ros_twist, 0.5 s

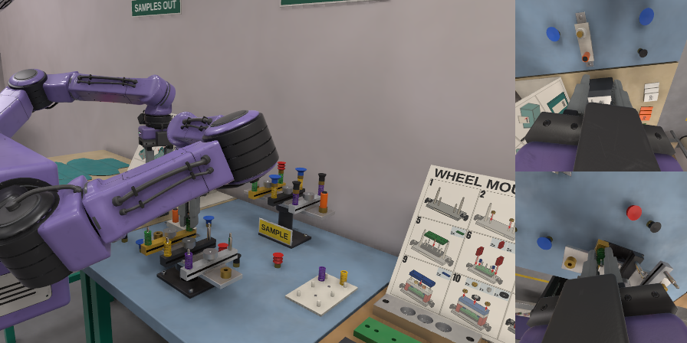R 442 -55 104, 0 1 -100, 55 -84 -1, 14. L 492 147 172, 0 -1 -100, -96 27 0, 38. Base. Camera -80 -779 477, 69 67 -27, 70 -71 4

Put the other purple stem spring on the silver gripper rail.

right_twist: {linear: {x: 0.001, y: 0.000, z: 0.024}, angular: {x: 0.00, y: 0.00, z: 0.00}}
right_gripper: {position: 0.025}
left_twist: {linear: {x: 0.000, y: 0.000, z: 0.000}, angular: {x: 0.00, y: 0.00, z: 0.00}}
left_gripper: {position: 0.038}
cmd_vel: {linear: {x: 0.000, y: 0.000}, angular: {z: 0.000}}
